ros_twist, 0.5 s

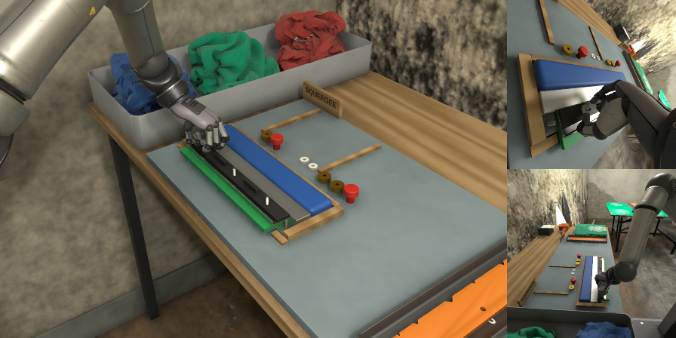R 471 16 44, 0 0 -100, 56 -83 0, 13, tips 14 21 91, 14 57 92, 5 37 61, -8 34 55. Base. Camera 85 -756 582, 44 69 -57, 83 -55 -3

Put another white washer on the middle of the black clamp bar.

twist: {linear: {x: 0.000, y: 0.001, z: 0.031}, angular: {x: 0.00, y: 0.00, z: 0.00}}
gripper: {position: 0.013}
thumb: {thumb_x: 0.000, thumb_y: 0.000, thumb_z: 0.000}
index: {index_x: 0.000, index_y: 0.000, index_z: 0.000}
middle: {middle_x: 0.000, middle_y: 0.000, middle_z: 0.000}
ring: {ring_x: 0.000, ring_y: 0.000, ring_z: 0.000}
cmd_vel: {linear: {x: 0.000, y: 0.000}, angular: {z: 0.000}}
